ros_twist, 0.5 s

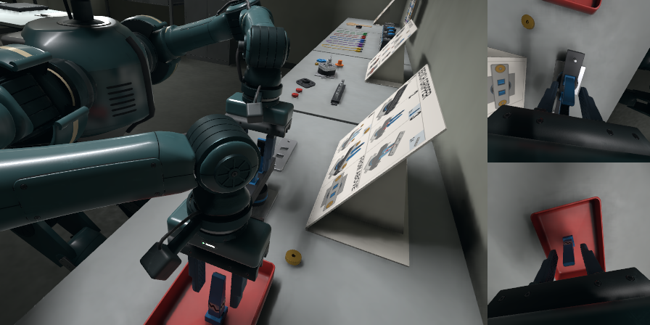R 425 -363 70, 1 0 -100, -98 19 -1, 44. L 425 -110 119, 0 -1 -100, -98 18 0, 40. Base. Camera 485 -604 428, -13 83 -54, 98 20 7

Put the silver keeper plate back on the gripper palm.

right_twist: {linear: {x: 0.097, y: 0.131, z: 0.067}, angular: {x: 0.00, y: -0.01, z: 0.17}}
right_gripper: {position: 0.044}
left_twist: {linear: {x: 0.027, y: 0.150, z: 0.044}, angular: {x: 0.00, y: 0.00, z: 0.00}}
left_gripper: {position: 0.066}
cmd_vel: {linear: {x: 0.000, y: 0.000}, angular: {z: 0.000}}
